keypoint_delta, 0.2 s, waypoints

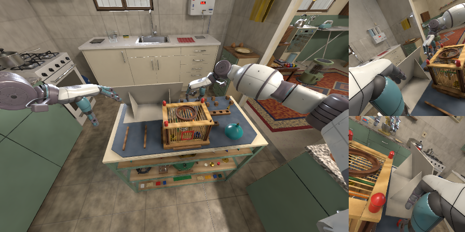R 120 477 614, -16 99 -3, -97 -15 20, 17, tips 21 32 153, 23 84 155, 9 55 93. L -297 349 377, 25 96 15, -46 25 -85, 119, tips 21 14 152, 30 -129 154, 5 -130 155. Base. Head -14 46. Camera 628, 0 72 70, 100 0 0

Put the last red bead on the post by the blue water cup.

R488520502517501510506503500t500500500i500500500m500500500 L500500500500500500500500500t500499501i500501500m500500500 B500500500
